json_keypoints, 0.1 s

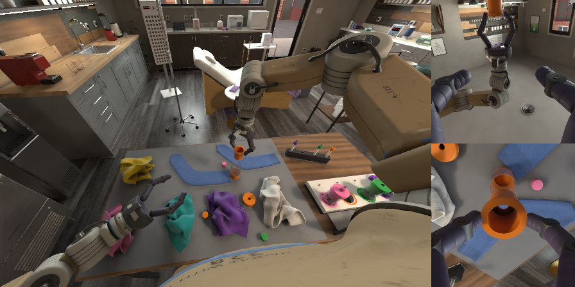R 434 -284 1043, 0 0 -100, 91 42 0, 43, tips 0 -29 146, 0 30 146. L 344 9 1083, 36 -93 0, 93 36 1, 69, tips 0 43 146, 0 -43 146. Base. Head -22 46. Camera 91 -30 1508, 64 -26 -72, -38 -93 0
{"right": {"points": [434.5, -283.7, 1163.0, 405.6, -296.7, 1043.1, 462.4, -270.5, 1042.9], "thumb": [0.0, -29.3, 145.8], "index": [0.0, 29.8, 146.3]}, "left": {"points": [300.4, 120.8, 1082.4, 385.2, 24.9, 1082.8, 302.1, -7.2, 1082.3], "thumb": [0.0, 43.1, 145.8], "index": [0.0, -42.6, 146.5]}, "base": [0.0, 0.0, 0.000], "head": [-0.385, 0.801]}

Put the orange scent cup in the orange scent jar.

{"right": {"points": [433.2, -284.5, 1139.8, 411.1, -294.3, 1019.9, 454.5, -274.2, 1019.8], "thumb": [0.0, -13.6, 141.7], "index": [0.0, 6.1, 139.4]}, "left": {"points": [300.5, 120.6, 1082.5, 385.6, 24.8, 1082.8, 302.0, -7.5, 1082.3], "thumb": [0.0, 43.3, 145.8], "index": [0.0, -43.0, 146.5]}, "base": [0.1, 0.2, 0.000]}
